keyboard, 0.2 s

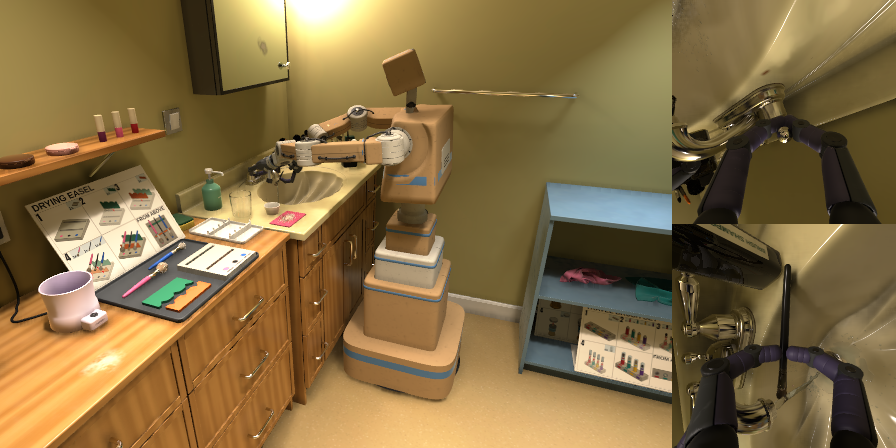R -280 648 1996, -67 70 24, 72 69 0, 3, tips 0 -10 130, 0 10 130. L -377 587 1884, -67 50 55, -74 -34 -59, 0, tips 0 6 145, 0 -4 145. Base. Camera 640, 0 41 91, 100 1 0

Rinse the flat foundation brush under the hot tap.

R> s1 x3
